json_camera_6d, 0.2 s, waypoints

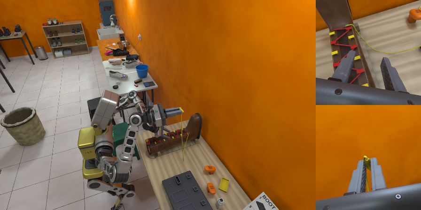R 100 29 839, 98 -19 7, 17 59 -79, 11. L 85 238 1407, 79 41 46, -8 81 -59, 48. Base. Camera 1286, -1 -79 -61
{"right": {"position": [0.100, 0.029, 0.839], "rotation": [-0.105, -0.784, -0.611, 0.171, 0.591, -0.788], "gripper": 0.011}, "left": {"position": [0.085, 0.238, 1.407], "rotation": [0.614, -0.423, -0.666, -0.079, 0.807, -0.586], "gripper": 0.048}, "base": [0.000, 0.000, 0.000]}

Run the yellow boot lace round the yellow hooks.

{"right": {"position": [0.093, 0.008, 0.790], "rotation": [-0.242, -0.761, -0.602, 0.133, 0.588, -0.798], "gripper": 0.000}, "left": {"position": [0.109, 0.244, 1.407], "rotation": [0.590, -0.352, -0.726, -0.162, 0.830, -0.534], "gripper": 0.048}, "base": [0.000, 0.000, 0.000]}
